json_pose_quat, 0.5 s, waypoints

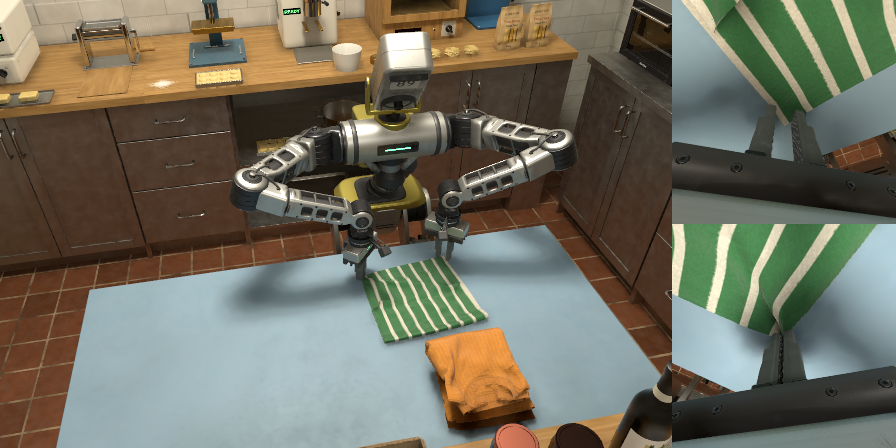R 307 -148 834, 0 0 -100, 76 -65 0, 2. L 286 97 846, 0 0 -100, -65 -76 0, 19. Base. Camera 1450 -397 1932, -78 12 -62, 18 98 -2
{"right": {"position": [0.307, -0.148, 0.834], "rotation": [0.002, -0.908, -0.419, -0.001], "gripper": 0.002}, "left": {"position": [0.286, 0.097, 0.846], "rotation": [0.002, -0.939, 0.343, -0.002], "gripper": 0.019}, "base": [0.000, 0.000, 0.000]}

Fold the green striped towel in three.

{"right": {"position": [0.307, -0.149, 0.831], "rotation": [0.002, -0.908, -0.418, 0.001], "gripper": 0.000}, "left": {"position": [0.287, 0.096, 0.847], "gripper": 0.028}}
